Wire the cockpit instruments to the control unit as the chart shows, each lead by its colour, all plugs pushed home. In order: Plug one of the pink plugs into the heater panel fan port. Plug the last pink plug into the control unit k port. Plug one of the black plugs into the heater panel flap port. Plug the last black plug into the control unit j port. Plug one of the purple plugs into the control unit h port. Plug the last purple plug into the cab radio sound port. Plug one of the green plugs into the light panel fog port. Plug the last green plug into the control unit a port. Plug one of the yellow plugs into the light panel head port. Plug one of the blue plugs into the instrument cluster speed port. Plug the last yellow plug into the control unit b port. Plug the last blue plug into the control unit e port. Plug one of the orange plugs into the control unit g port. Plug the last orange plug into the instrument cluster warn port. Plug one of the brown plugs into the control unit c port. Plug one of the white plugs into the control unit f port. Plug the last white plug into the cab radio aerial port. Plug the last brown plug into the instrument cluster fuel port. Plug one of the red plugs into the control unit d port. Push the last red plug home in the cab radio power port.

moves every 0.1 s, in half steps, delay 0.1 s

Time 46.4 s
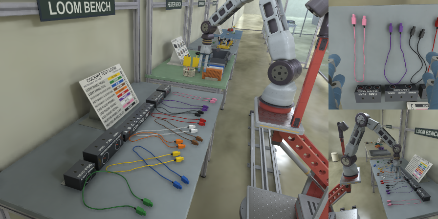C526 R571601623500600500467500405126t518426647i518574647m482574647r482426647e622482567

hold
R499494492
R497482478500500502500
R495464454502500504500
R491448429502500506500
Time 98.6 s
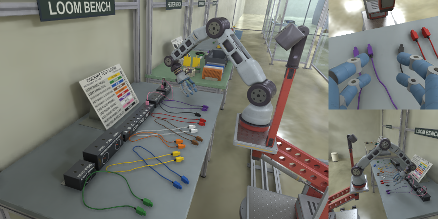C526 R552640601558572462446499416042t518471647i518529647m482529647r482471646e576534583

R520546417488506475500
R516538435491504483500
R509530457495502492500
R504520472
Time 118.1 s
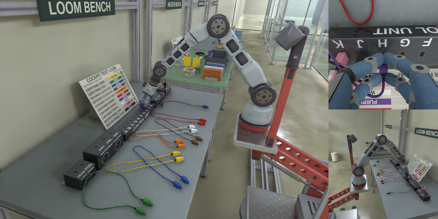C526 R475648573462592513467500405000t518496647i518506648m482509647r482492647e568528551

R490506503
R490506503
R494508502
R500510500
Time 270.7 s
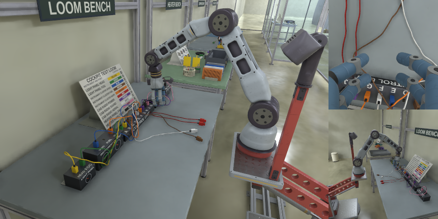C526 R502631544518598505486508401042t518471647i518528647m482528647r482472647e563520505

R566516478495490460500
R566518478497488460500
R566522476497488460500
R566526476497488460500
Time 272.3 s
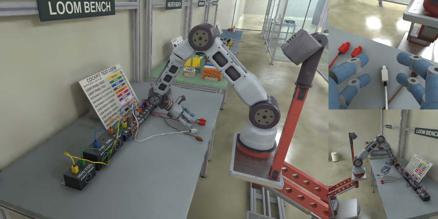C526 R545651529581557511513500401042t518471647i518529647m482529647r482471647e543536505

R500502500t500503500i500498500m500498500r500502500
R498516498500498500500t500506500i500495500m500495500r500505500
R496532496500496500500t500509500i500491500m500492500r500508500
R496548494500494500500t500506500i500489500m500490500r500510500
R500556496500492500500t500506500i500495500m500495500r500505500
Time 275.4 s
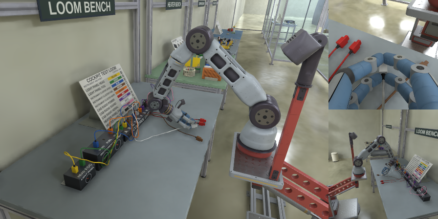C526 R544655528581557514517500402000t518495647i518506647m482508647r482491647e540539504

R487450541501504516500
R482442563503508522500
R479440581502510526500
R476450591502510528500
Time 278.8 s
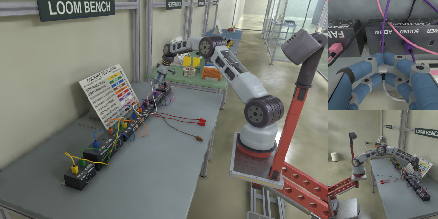C526 R496638639470595510467500405000t518495647i518506647m482508647r482491647e565555556

R514520503505500516500
R518524503507500520500
R516526503507500518500
R512526505503500512500
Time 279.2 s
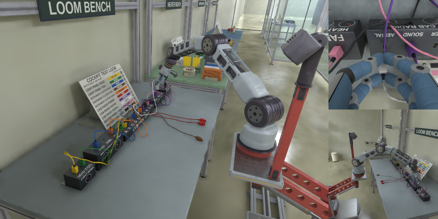C526 R498641640461591513467500405000t518495647i518506647m482508647r482491647e569552556

R508526505
R502520502
R500510500
R498504496
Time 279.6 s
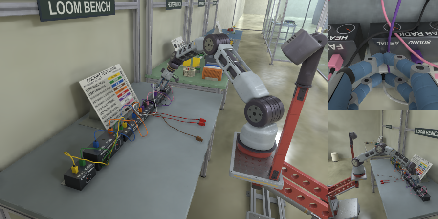C526 R499646641457589514467499405000t518495647i518506647m482508647r482491647e570552557

R497502492
R495500488
R491500485
R491502483
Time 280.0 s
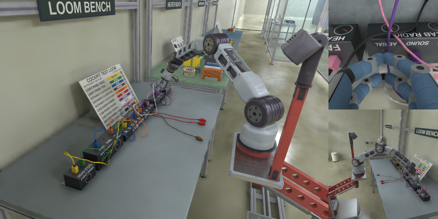C526 R499646639457589514467499405000t518495647i518506647m482508647r482491647e570551556

R489502481
R489502479
R489502479
R495502486
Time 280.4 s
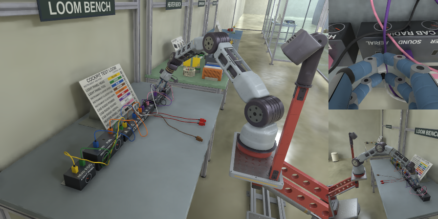C526 R497646636457589515467500406000t518495647i518506647m482509648r482490647e569549554

R498504494m500480490
R504502506
R507502513
R509500517
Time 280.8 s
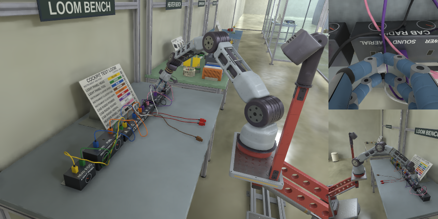C526 R496646635457589514467500405000t518495647i518506647m482508647r482491647e569549554

R509500517
R511500515
R511502509
R506502504
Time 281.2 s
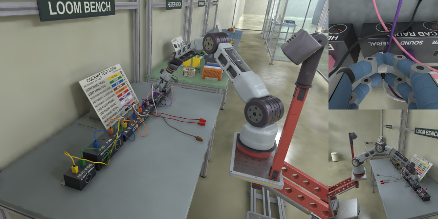C526 R498646638457589514467499405000t518495647i518506647m482508647r482491647e570550555

R498502502
R496504502
R494504504
R490504503
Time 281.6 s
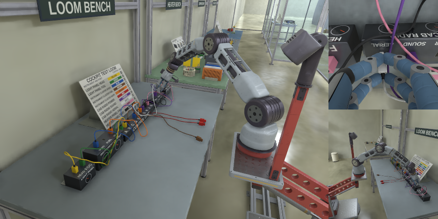C526 R499647638457589514467499405000t518495647i518506647m482508647r482491647e570551556

R488506503
R494506502
R500508502
R510506499
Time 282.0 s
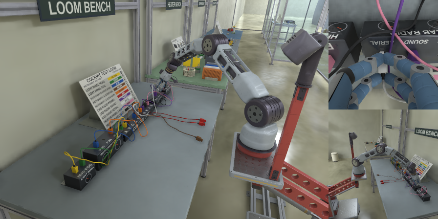C526 R497648639457589514468499405000t518495647i518506647m482508647r482491647e569552557

R516506495
R520506493
R517510493
hold
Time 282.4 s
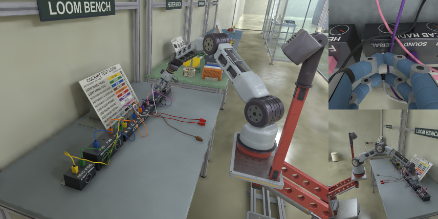C526 R499647638456589515467500405000t518495647i518506647m482508647r482491647e570551556

hold
R504514498
hold
hold
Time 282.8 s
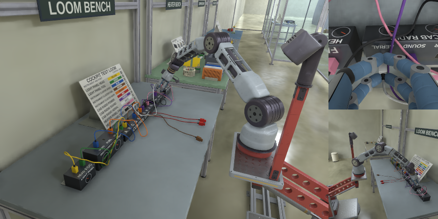C526 R500647638456588515467500405000t518495647i518506647m482508647r482491647e571550556

hold
hold
hold
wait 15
R498508500
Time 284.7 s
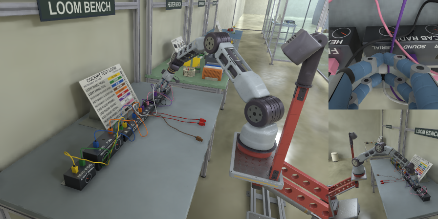C526 R500647638456588515467500405000t518495647i518506647m482508647r482491647e571550556

R494502502
R492502501
R492498501
R492486501
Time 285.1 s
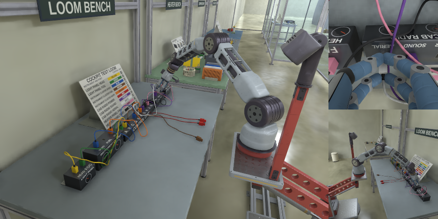C526 R499647638456589514467499405000t518495647i518506647m482508647r482491647e570551556

R490472503500500498500
R486458505497500490500
R484456505493500482500
R490470505495500484500
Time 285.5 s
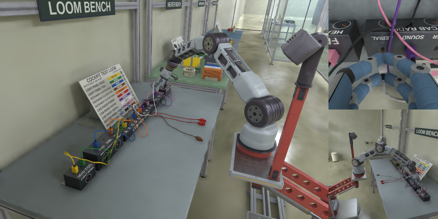C526 R497642639459590513468499405000t518495647i518506647m482508647r482491647e569551555

hold
R500498500
hold
hold
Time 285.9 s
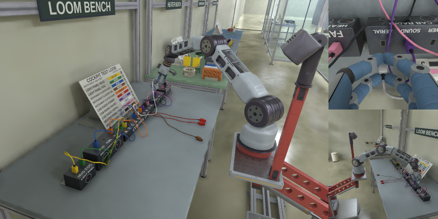C526 R496638640466593511467500405000t518495647i518506647m482508647r482491647e567553556

hold
R506518498500500498500
R512532495
R512538495498502498500
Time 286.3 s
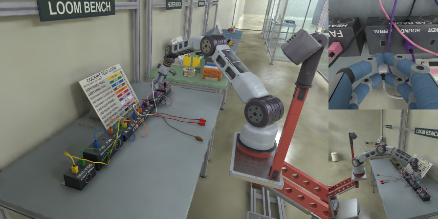C526 R496639639466593512467500405000t518495647i518506647m482508647r482491647e567553556

R510528497
R504522498500500498500
R500510500
R494506504
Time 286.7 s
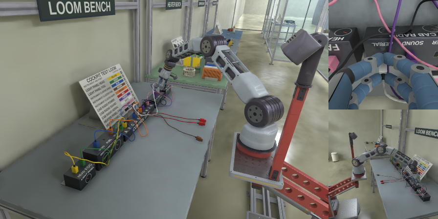C526 R498645639467594511467500406000t518495647i518506647m482508647r482491647e567554556

R490504503
R488506503
R490506503
R494508502
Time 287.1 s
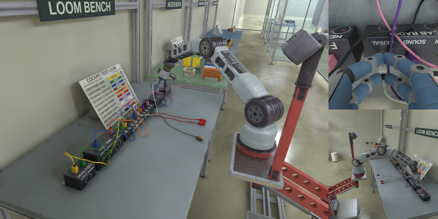C526 R497647639467594511467500406000t518495647i518506647m482508647r482491647e566556557

R500510500
R510508497
R518502495
R522500493
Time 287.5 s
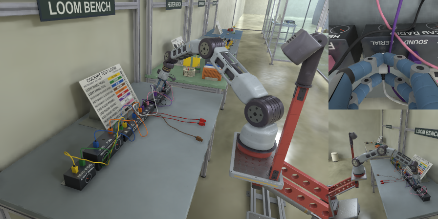C526 R496648639467594512467500406000t518495647i518506647m482508647r482491647e565557557

R520504493
R514504495
hold
hold
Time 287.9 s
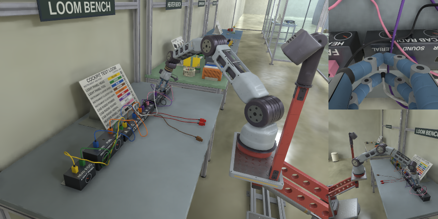C526 R500647638467594512467500406000t518495647i518506647m482508647r482491647e567553556

hold
R504510500
R504516498
R504522498
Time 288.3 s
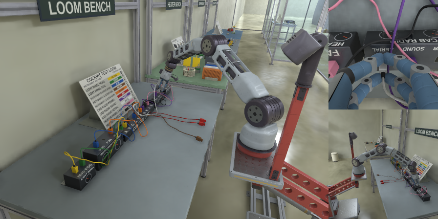C526 R500647638467594512467500406000t518495647i518506647m482508647r482491647e567553556

R504526498
R504530498
R504528498
hold
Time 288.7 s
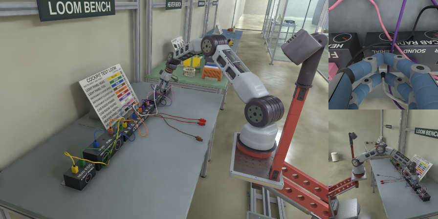C526 R500649638466593512467501406000t518495647i518506647m482508647r482491647e568553556

R504526498
hold
hold
R504510498
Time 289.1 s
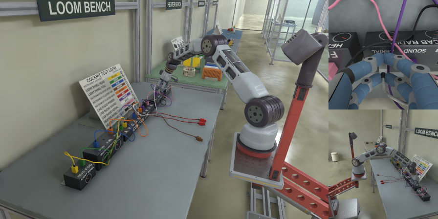C526 R500649638466593513467501406000t518495647i518506647m482508647r482491647e567553556

R502498500t500512494m500482491
R502494500t500507496i500488494m500487494r500513494
R502494500t500498498i500499497m500498497r500503497
Rt500492500i500507499m500505499r500495499
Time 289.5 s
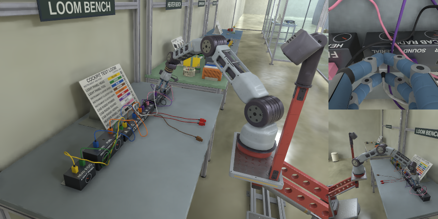C526 R500649638467594511467500406000t518495647i518506647m482508647r482491647e567554557

Rt500492500i500508500m500506499r500494499
R500496500m500506501r500494501
Rm500503501r500497501
hold
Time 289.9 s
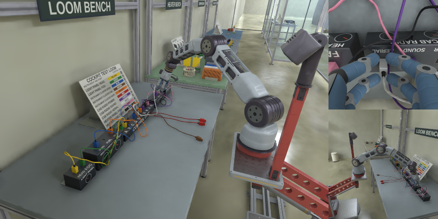C526 R500648638467594511467500406010t518487646i518512646m482513646r482487646e567554556

hold
R504502498t500501500i500499500m500498500r500502500
R508502497t500504500i500496500m500494500r500505500
R508502499r500505500
Rt500504500i500495500m500494500r500506500
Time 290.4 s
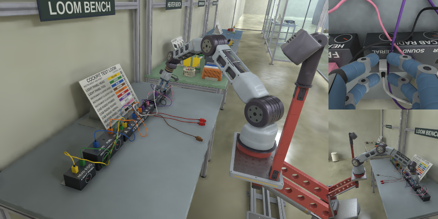C526 R501648638467594512467500406009t518487646i518513646m482513647r482487647e568553556

R500502500t500504500i500495500m500494499r500506499
Rt500504500i500495500m500499499r500501499
R496504502t500504500i500495500
R494506502t500505500i500495500r500501499
